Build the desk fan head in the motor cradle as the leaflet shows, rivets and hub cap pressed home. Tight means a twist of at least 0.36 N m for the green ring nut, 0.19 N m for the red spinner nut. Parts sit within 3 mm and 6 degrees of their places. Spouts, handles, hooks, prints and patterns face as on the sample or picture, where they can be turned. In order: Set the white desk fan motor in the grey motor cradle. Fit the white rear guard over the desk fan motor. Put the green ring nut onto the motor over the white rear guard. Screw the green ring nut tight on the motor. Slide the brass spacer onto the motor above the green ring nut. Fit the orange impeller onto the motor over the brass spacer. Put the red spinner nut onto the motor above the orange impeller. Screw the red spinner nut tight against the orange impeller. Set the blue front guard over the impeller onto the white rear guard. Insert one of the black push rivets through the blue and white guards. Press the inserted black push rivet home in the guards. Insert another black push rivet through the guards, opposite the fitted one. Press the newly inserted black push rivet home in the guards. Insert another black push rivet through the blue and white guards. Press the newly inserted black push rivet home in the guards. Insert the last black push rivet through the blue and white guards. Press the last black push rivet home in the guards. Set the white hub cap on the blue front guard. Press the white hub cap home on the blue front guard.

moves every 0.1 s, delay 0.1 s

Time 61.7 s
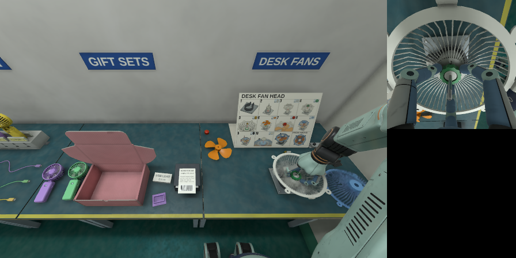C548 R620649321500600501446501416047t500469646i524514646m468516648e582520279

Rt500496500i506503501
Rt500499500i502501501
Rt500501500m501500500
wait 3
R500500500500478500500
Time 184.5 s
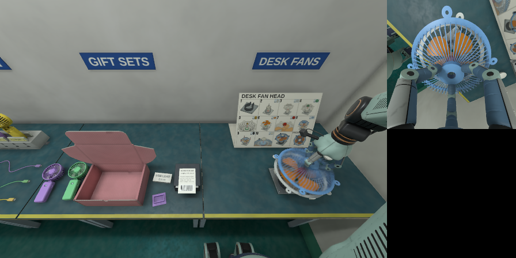C548 R620622322501600500592499540043t500471646i525515646m474515646e572512266

R500507500
hold
hold
hold
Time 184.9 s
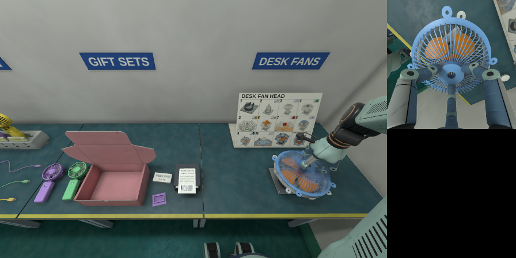C548 R620626322501600500592499540043t500471646i525515646m474515646e573512268

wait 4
R501500500500507500500
R501501500500514500500
R500504501500517500500
R500505501500516500500
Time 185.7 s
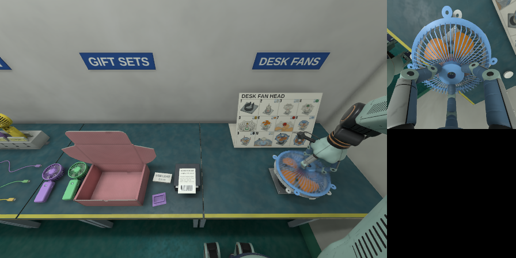C548 R620626322501600500595499530043t500471646i525515646m474515646e574513268

R500506500500510500500
R500507500
R500507500
R500505500
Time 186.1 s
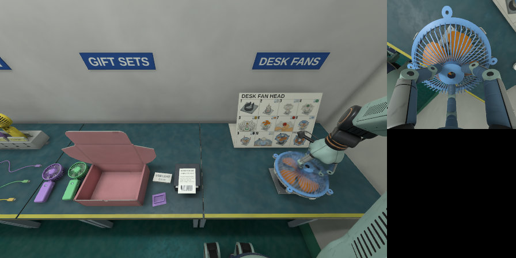C548 R620629322501600500599499515043t500471646i525515646m474515646e575513269

hold
hold
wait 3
R500500500t500519492i476486488m524485488
Rt500502500i497498500m503498500
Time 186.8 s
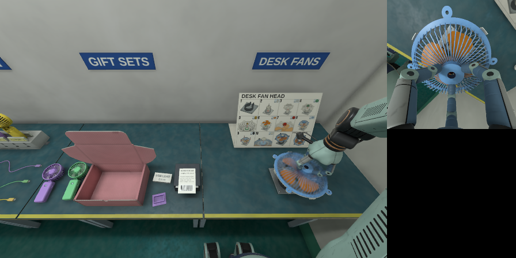C548 R620630322501600500599499515044t500470646i525515646m474515646e575514270

Rt500498500i501501500m499501500
Rt500497500i503502500m497502500
R500500500t500492499i508504499m493504499
Rt500491500i509505500m492504500
Rt500494500i506503500m495503500
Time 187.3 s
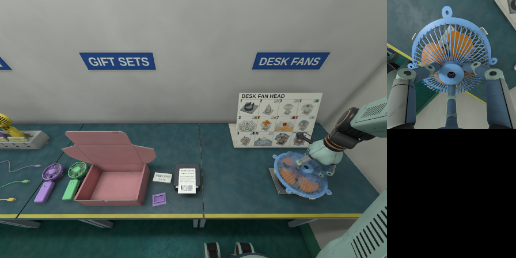C548 R620630322501600500599499515056t500464646i531518646m469518646e575514270

Ri502501500m498501500
R500499500
hold
R500497500
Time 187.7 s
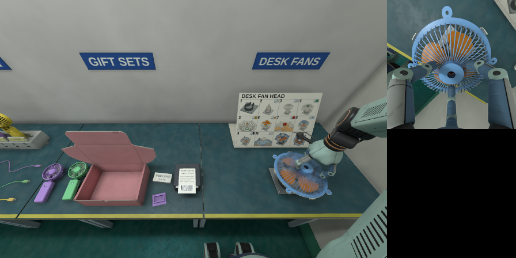C548 R620630322501600500599499515064t500460646i535520646m465520647e575514270

R500495500
R500496499
R500498499
hold
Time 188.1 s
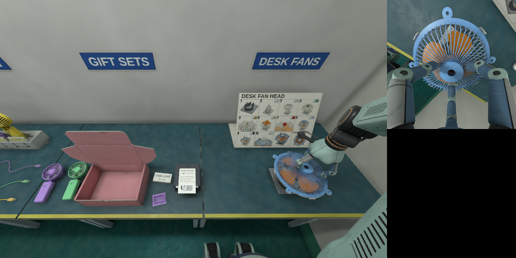C548 R620629322501600500599499515064t500460646i535520646m465520647e575513269

hold
R497496502
R493490504
R485483510
R478479514
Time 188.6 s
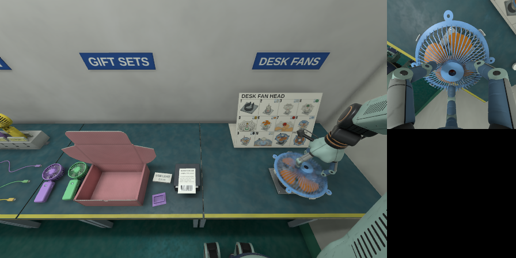C548 R619626323501600500599499515064t500460646i535520646m465520647e573513268

R478482513
R483488510
R491494506
R497498502500500500500
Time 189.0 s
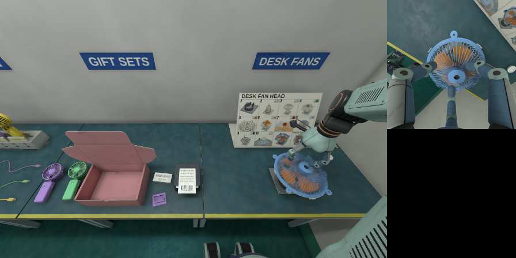C548 R610619328501600500599499515064t500460646i535520646m465520647e569511266

hold
hold
hold
B500498500
B499494500
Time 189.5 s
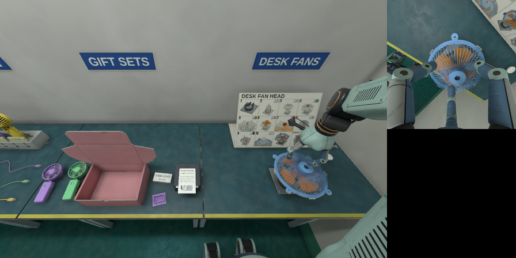C548 R609618329501600500599499515064t500460646i535520646m465520647e568511266

B499490500
B499486500
B499482500
B498478500
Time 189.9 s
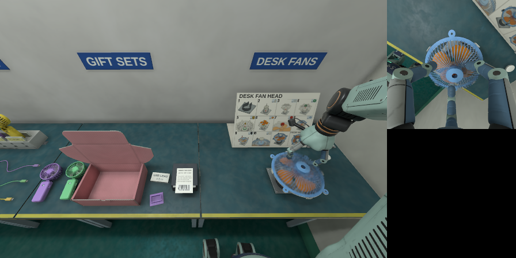C548 R609618329501600500599499515064t500460646i535520646m465520647e568511266

B497475500
R501500500 B497472500
B497470500
B497467500
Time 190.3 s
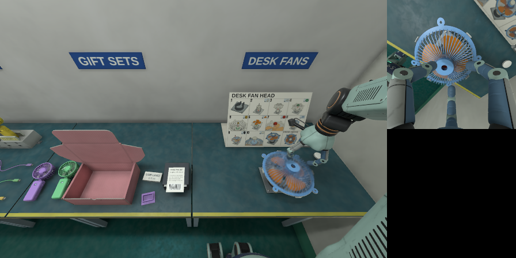C548 R610618329501600500599499515064t500460646i535520646m465520647e568511266

B497465501
B497464501
B497463500
B497463500
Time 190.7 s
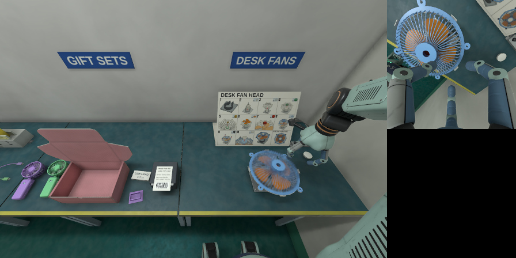C548 R610618329501600500599499515064t500460646i535520646m465520647e568511266

B497463500
B496462500
B496463500
B497464500
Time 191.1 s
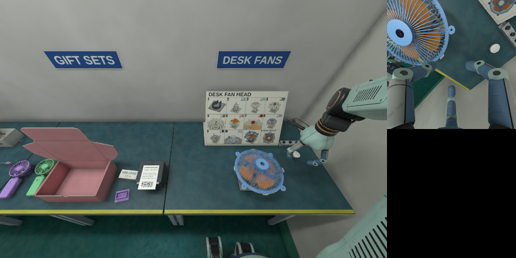C548 R609618329501600500599499515064t500460646i535520646m465520647e568511266

B497467500
B497468500
B498471500
B498474500
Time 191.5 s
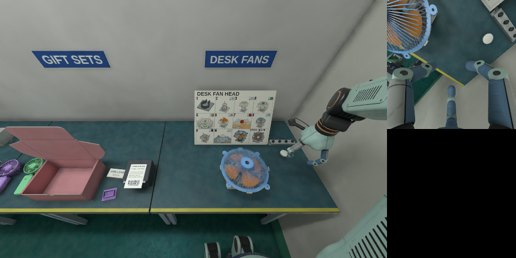C548 R609618329501600500599499515064t500460646i535520646m465520647e568511266

B498477501
B498481501
B498484500
B499488500
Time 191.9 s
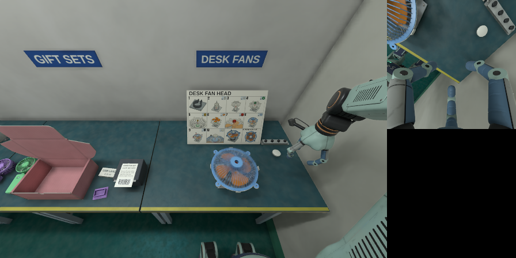C548 R609619329501600500599499515064t500460646i535520646m465520647e568511266

B500491500
hold
hold
hold
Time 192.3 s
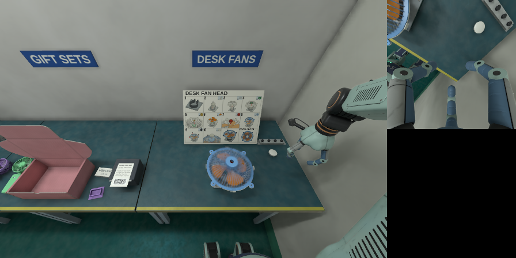C548 R609619329501600500599499515064t500460646i535520646m465520647e568511266

hold
hold
hold
hold
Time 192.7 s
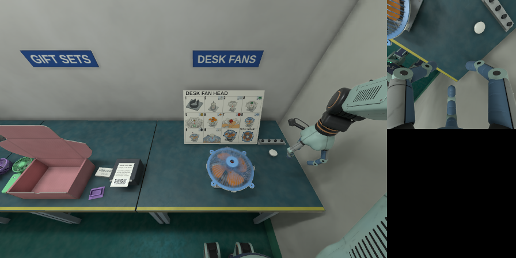C548 R609618329501600500599499515064t500460646i535520646m465520647e568511266

hold
Rt500498501i502501501m498501501
Rt500487503i512507503m488507503
Rt500476504i525514503m475514503
Rt500465500i531518500m469518500
Ri525514497m475514497
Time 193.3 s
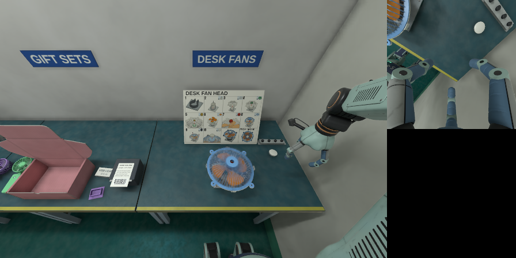C548 R609618329501600500599499515091t500447650i546527650m454527650e568511266

Rt500482496
hold
hold
Rt500501500i499500500m500500499
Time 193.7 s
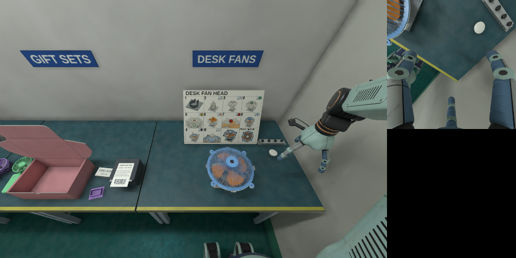C548 R609618329501600500599499515142t500418647i570541647m430541647e568511266

R500498500t500514500i490494500m510494500
R500496501500502500500t500513500
R500497505500506500500t500511499i491495499m509495499
R500500509500510500500t500506499i492495499m508495499
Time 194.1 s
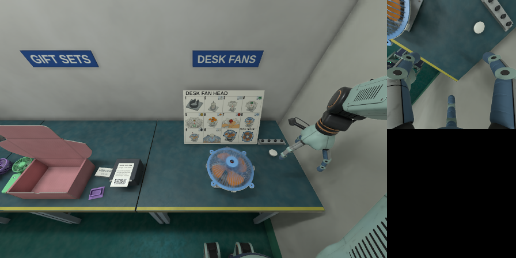C548 R610618329501600500599499514128t500429647i562536647m437536647e568511266

R500505513500516500500t500505500i491495500m509495500
R500509517500522500500t500505500i490494500m510494500
R500514520500526500500t500506500i490494500m510494500
R500517522501527500500t500507500i490494500m510494500
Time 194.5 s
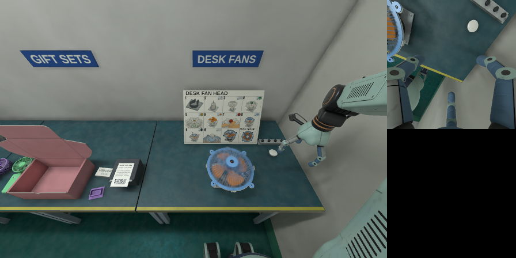C548 R609619334501600500600499490107t500436647i552530647m448530647e570513270

R500518522501528500500t500508500i490494500m510494500
R500517522500528500500t500508500i490494497m510494497
R500517522500528500500t500508500i490494492m511494492
R500518522501528499500t500508500i490494489m511494488
